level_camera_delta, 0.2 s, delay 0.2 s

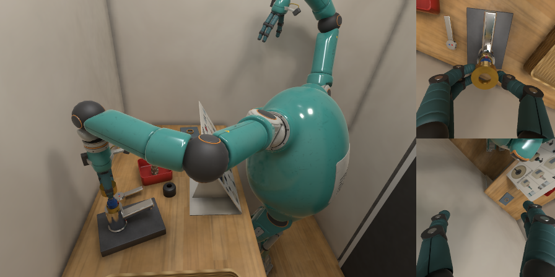R 279 168 1090, -16 98 13, -64 0 -77, 126, tips 0 -75 146, 12 74 147, -12 74 147. L -264 502 487, 0 100 1, 47 0 -88, 35, tips 0 26 145, 12 -26 147, -12 -26 146. Base. Camera 703, 3 55 84, 100 -5 0

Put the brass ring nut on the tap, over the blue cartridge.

R499500500 L500541499500500500485t500474490i500520493m500520493 B500500500
